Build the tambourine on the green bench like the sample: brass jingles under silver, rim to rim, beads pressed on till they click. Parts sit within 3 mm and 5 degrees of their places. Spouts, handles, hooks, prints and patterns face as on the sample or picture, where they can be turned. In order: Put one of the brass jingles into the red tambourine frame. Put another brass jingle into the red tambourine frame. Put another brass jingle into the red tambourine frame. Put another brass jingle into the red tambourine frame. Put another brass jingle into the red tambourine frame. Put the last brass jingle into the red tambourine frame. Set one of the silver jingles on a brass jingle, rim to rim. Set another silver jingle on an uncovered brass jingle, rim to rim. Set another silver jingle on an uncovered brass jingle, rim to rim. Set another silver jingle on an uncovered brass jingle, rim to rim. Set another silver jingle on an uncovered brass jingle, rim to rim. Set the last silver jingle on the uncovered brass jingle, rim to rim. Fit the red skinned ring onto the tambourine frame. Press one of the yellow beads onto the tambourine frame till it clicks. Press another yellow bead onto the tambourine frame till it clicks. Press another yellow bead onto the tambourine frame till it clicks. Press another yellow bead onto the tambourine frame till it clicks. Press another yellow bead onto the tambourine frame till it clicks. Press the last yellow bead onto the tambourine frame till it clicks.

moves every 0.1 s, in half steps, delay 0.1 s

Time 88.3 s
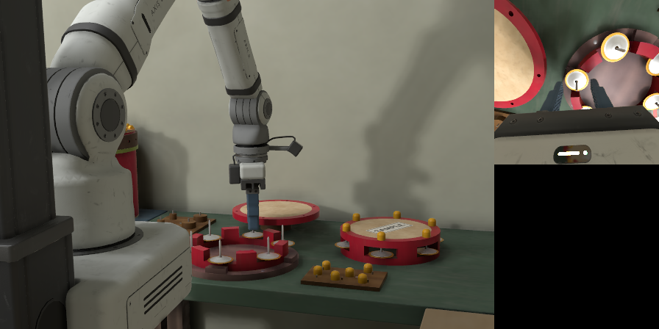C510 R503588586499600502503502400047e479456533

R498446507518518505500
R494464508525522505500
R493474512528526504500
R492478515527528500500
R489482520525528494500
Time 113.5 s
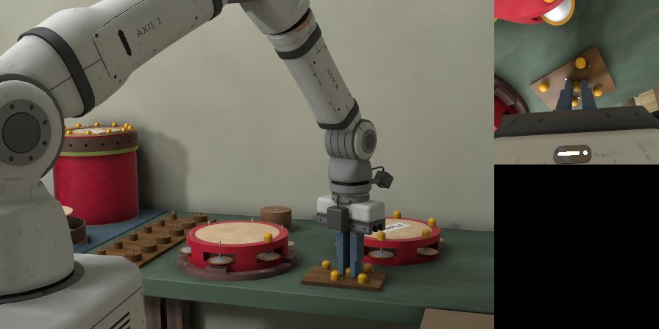C510 R544601536500600500571500430013e499475488

R499496498
R499480498
R498456501
R492428509
R484414522
R465428544
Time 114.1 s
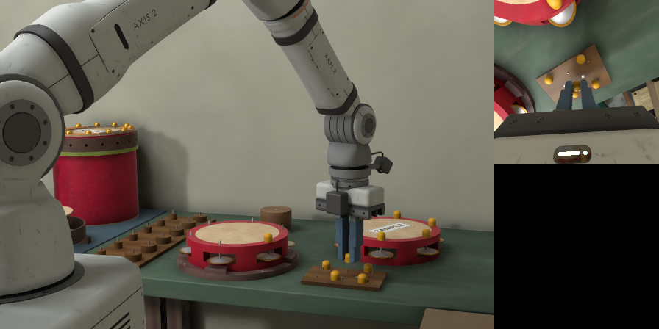C510 R543587538500600500571500430013e495467486

R447452566
R437478580
R432492586
R430500586
R434500583
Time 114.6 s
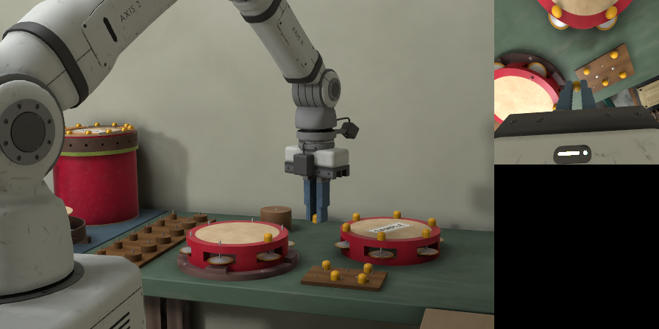C510 R528580556500600500571500430013e484468495

R446500569
R461500550
R479500525
hold
hold
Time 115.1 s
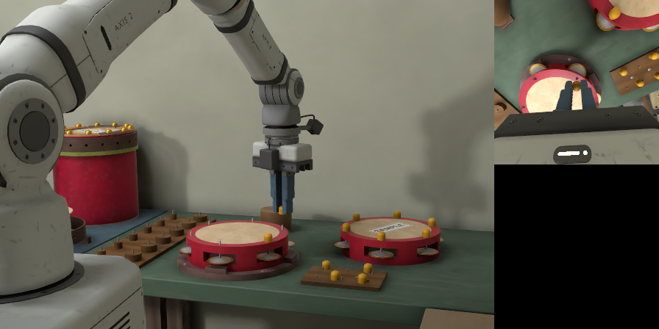C510 R517581569500600500571500430013e479472501

hold
R500500500
hold
R499504498
R499512498
R501518498
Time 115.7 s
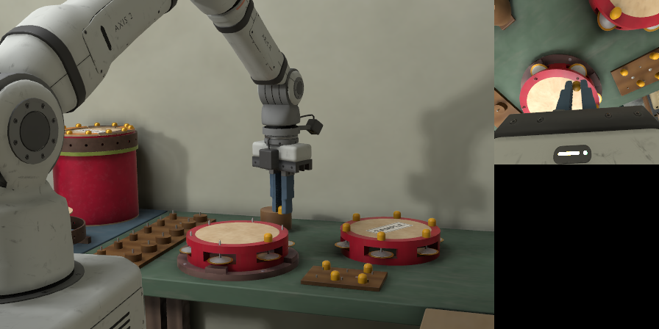C510 R517582569500600500571500430013e480472501

R501522498
R499522498
R500520500
R500520500
R500522500
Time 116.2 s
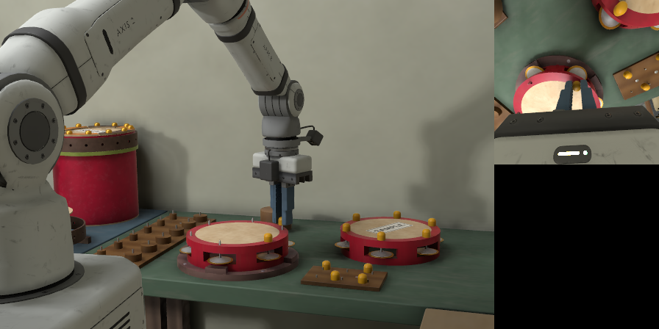C510 R517587569500600500571500430013e481475502

R500518500
R500514500
hold
hold
R500506500
R500502500
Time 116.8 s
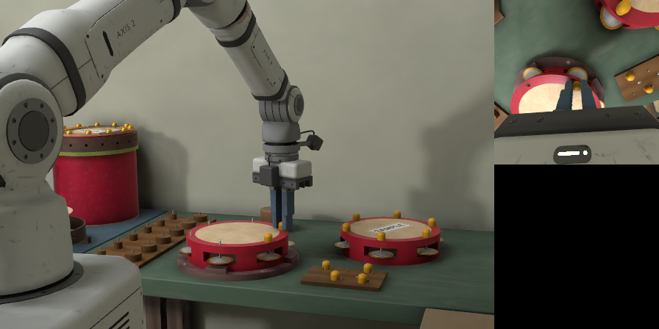C510 R517588569500600500571500430013e481476502

R500500500
R500500500500500500512
hold
hold
hold
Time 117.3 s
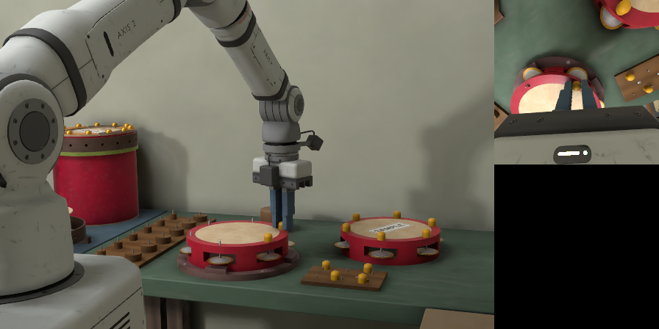C510 R517588569500600500571500430025e481476502

hold
hold
R500480500
R503464497500498500500
R522464483502496499500
R546474465500492500500
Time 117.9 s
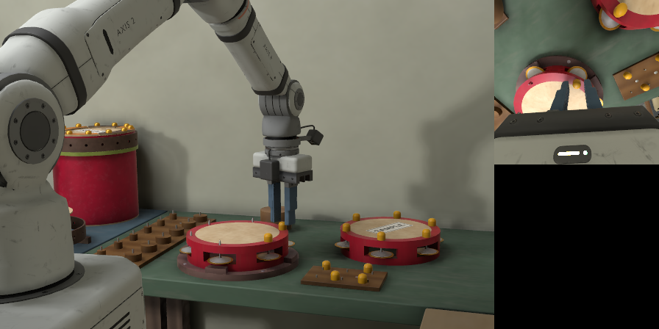C510 R518584569500600500572500430025e481472500

R570486447500484500500
R583494437500478500500
R588500431500476500500
R588508431499474498500
R583526435499474498500
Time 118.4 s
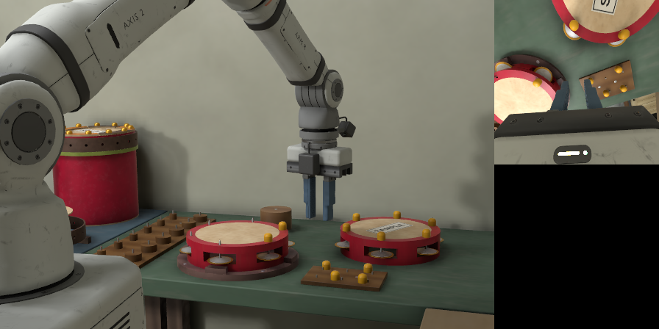C510 R538581553500600501583501444025e492471491

R574544442500478500500
R555552460500484500500
R532548475499488498500
R514528490
hold
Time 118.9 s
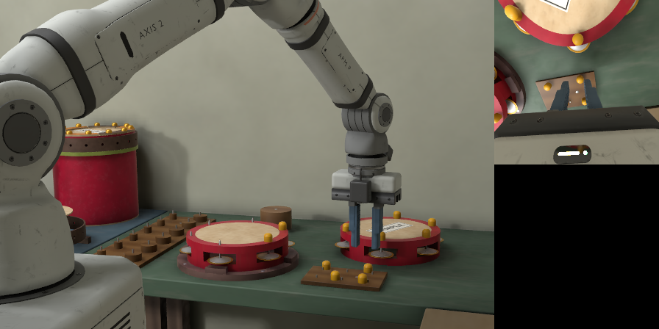C510 R553593542500600501591500459025e501478489

R500500500
hold
R499502498
R499510498
R499522498
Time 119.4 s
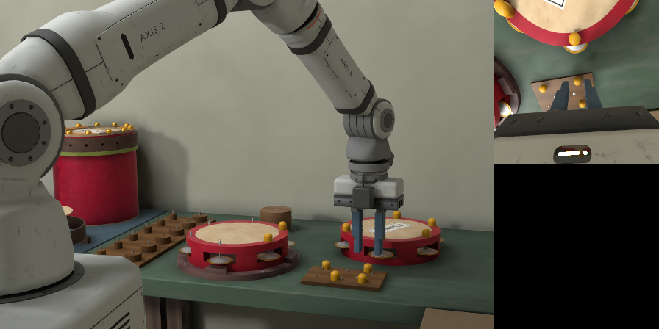C510 R553593542500600501591500459025e501479489

R499530498
R500530500
R500524500
R500516500
hold
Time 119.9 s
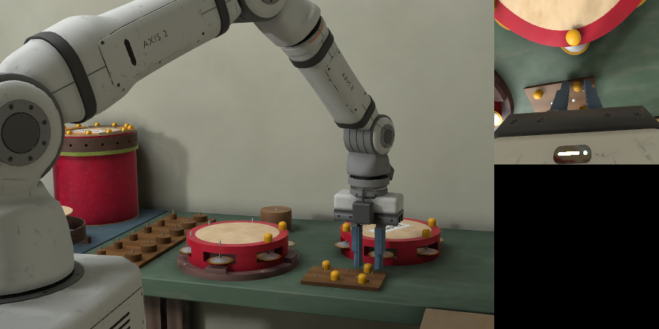C510 R553601542500600500591500459025e503483490

hold
R500498500500500500474
hold
hold
hold
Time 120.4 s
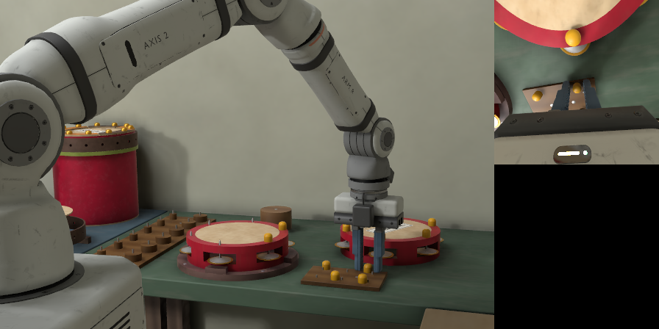C510 R553601542500600500591500459014e503483490

hold
hold
R500496500
R500480500
R498460499
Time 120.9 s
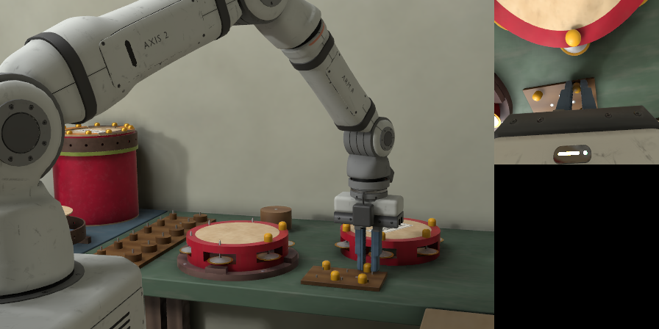C510 R553599542500600500591500459013e502482490

R489432499
R475416501
R449426503
R422450505
R402474507
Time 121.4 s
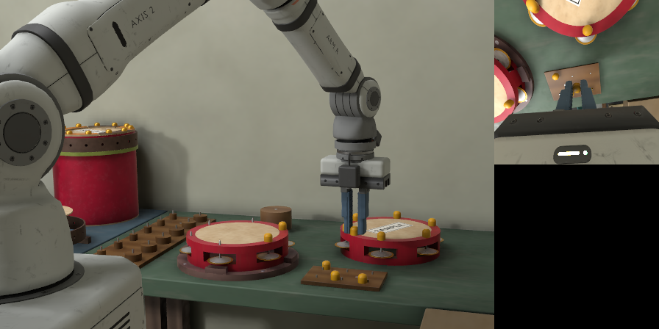C510 R540581543501600501591500459013e493466487

R395490507
R394500508
R394500510
R394498510
R394498508
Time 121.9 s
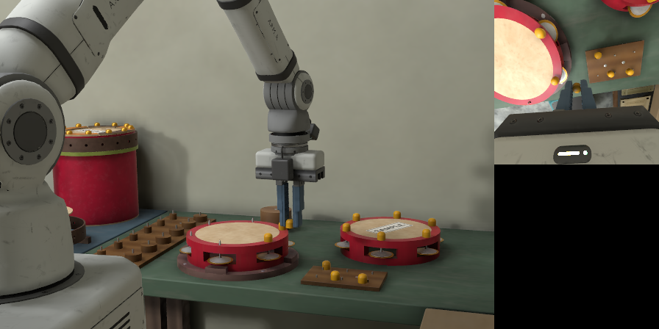C510 R514580544501600500591499459013e478456488

R394500508
R398500508
R418498506
R440498502
R469500501
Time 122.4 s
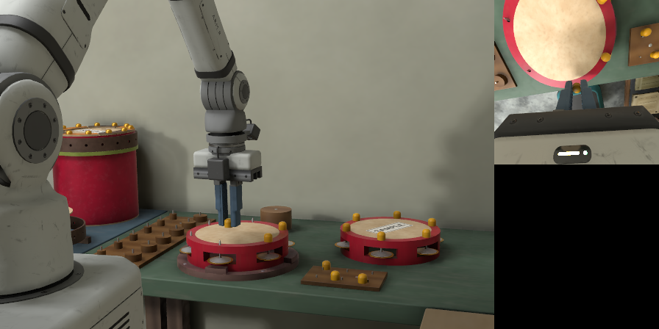C510 R489580546501600500591500459013e466451489

R490500501
hold
hold
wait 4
R502500501
hold
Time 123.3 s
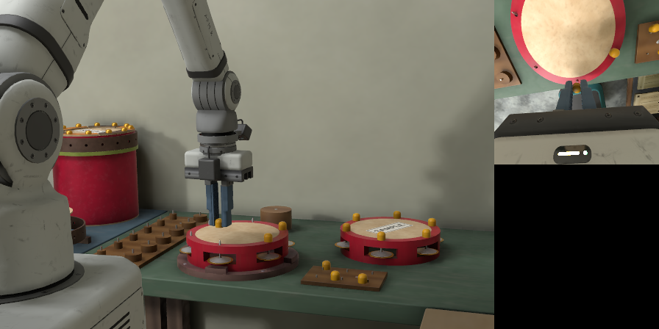C510 R489580546500600500591500459013e465451490

R500500500
hold
R497504497
R496512495
R498518492
R499520496
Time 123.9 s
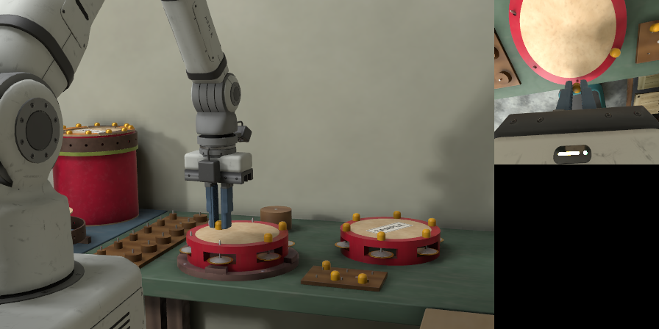C510 R489582545500600500591500459013e466452490

R499522498
R500522500
R500520500
R500520500
R500518500
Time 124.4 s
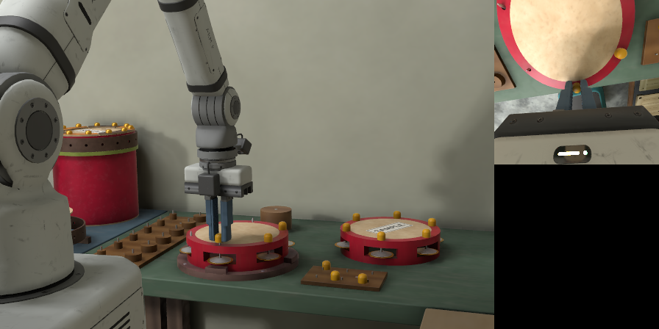C510 R489588545500600501591500459013e467455493

hold
R499512498
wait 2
R499504498
R499498498
hold
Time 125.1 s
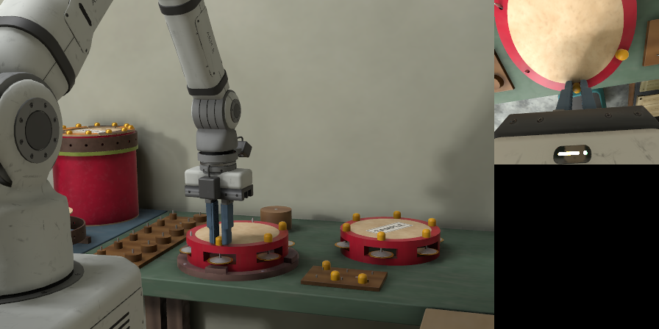C510 R489588545500600500591500459013e467455493

R499496498500500500513
hold
hold
hold
hold
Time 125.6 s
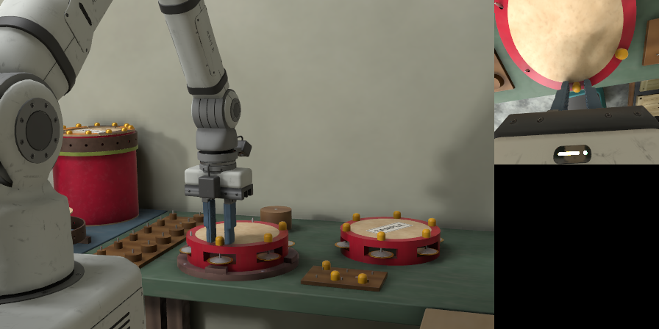C510 R489588545500600500591500459026e467455493

hold
R500482500
R504466499
R525466492500508500500
R550476485501516502500
R569488479501526502500
